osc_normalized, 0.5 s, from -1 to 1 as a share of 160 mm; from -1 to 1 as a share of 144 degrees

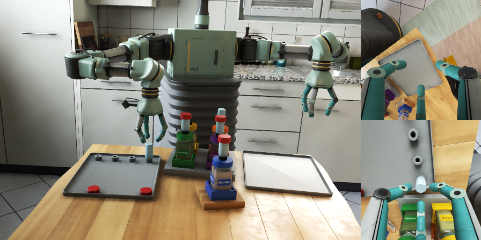R 377 -260 101, 0 0 -100, -64 77 0, 43, tips 0 -29 147, 25 15 147, -25 15 146. L 440 333 209, 0 0 -100, 27 96 0, 69, tips 0 43 147, 37 -21 146, -37 -21 146. Base. Camera 1587 -380 525, -94 18 -28, 18 98 4

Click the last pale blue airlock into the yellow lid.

[-0.004, -0.005, -0.186, 0.000, 0.000, 0.000, 0.41, 0.000, 0.000, 0.000, 0.000, 0.000, 0.000, 0.000, 0.000, 0.000, 0.000, 0.000, 0.000, 0.000, 0.000, 0.000, 0.01, 0.000, 0.000, 0.000, 0.000, 0.000, 0.000, 0.000, 0.000, 0.000, 0.000, 0.000, 0.000]
